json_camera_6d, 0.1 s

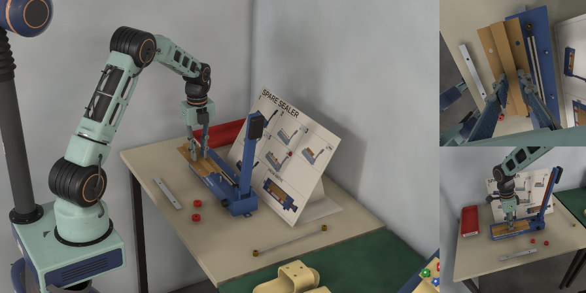R -68 21 2101, 1 87 50, 89 -23 39, 21. Camera 1979, 0 -87 -50
{"arm": {"position": [-0.068, 0.021, 2.101], "rotation": [-0.450, -0.443, 0.775, 0.893, -0.230, 0.387], "gripper": 0.021}}

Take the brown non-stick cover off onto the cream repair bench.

{"arm": {"position": [-0.115, 0.031, 2.112], "rotation": [-0.450, -0.442, 0.776, 0.893, -0.228, 0.388], "gripper": 0.000}}
